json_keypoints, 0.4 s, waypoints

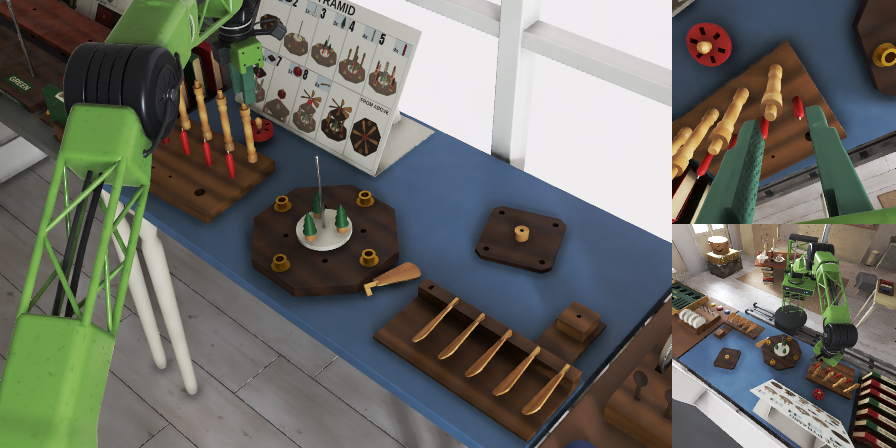R 1070 299 948, -2 1 -100, -52 -86 0, 34. Base. Camera -95 -575 1950, 63 37 -68, 46 -89 -6
{"arm": {"points": [1072.7, 298.1, 1068.3, 1084.3, 322.4, 948.2, 1056.3, 275.9, 948.4]}, "base": [0.0, 0.0, 0.000]}

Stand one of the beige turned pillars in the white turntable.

{"arm": {"points": [1075.6, 308.4, 1062.3, 1089.0, 331.3, 942.2, 1061.1, 284.7, 942.5]}}
